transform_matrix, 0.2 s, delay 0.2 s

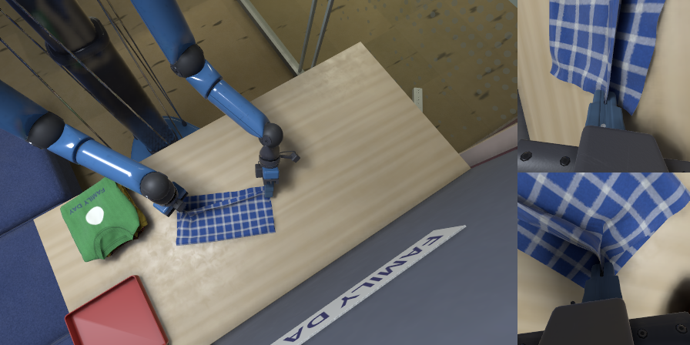R 431 -11 25, 8 -1 -100, 37 -93 4, 2. L 552 271 24, 51 -34 -79, -72 33 -61, 2. Base. Camera 721 128 993, -25 15 -96, 54 84 0
right matrix: 0.924 0.372 0.083 0.431 0.374 -0.927 -0.011 -0.011 0.072 0.041 -0.997 0.025; gripper: 0.002
left matrix: -0.469 -0.721 0.511 0.552 -0.880 0.334 -0.337 0.271 0.072 -0.608 -0.791 0.024; gripper: 0.002
base: 0.000 0.000 0.000

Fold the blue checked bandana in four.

right matrix: 0.928 0.364 0.082 0.431 0.366 -0.930 -0.012 -0.011 0.072 0.041 -0.997 0.025; gripper: 0.030
left matrix: -0.470 -0.720 0.511 0.553 -0.880 0.335 -0.337 0.272 0.071 -0.608 -0.791 0.028; gripper: 0.013
